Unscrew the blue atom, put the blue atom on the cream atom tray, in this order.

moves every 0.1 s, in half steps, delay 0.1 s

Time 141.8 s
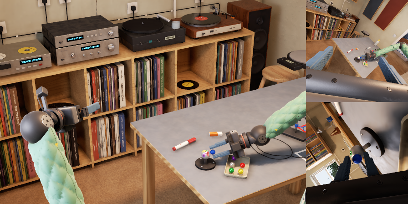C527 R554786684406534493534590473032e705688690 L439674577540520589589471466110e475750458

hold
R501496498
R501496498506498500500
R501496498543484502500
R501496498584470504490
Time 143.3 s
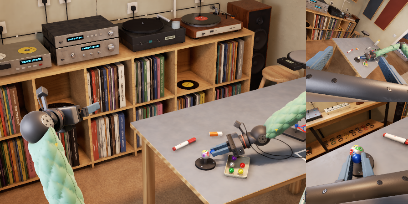C527 R554786684406534493485477596020e706689690 L439674577540520589589471466110e475750457

R505492497604462508500
R505492495606462508500
R505492495606462508500
R505492495604462508500
R505494495606462508500e498512501 Le499498510
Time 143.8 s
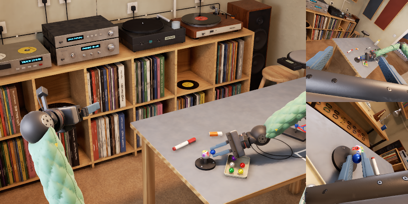C527 R554786684406534494465409525020e706689690 L439674577540520589589471466110e475750457

R505494495604462508500
R505494495606462506500
R505494495596466506500
R505494495563478505500
hold
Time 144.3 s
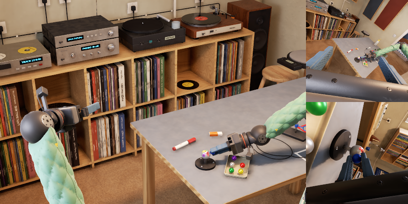C527 R554786684406534494478428434020e707690689 L439674577540520589589471466110e475750457

R505494495504498501500
hold
hold
R504496495498500499512
R501496496492502500500
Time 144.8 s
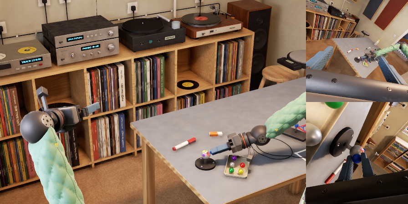C527 R554786684406534494480431430020e707690689 L439674577540520589589471466110e475750457

R501496496455516498500
R501498496416530496500
R499498496398536493500
R499498498394538494500
R499496498396538494500
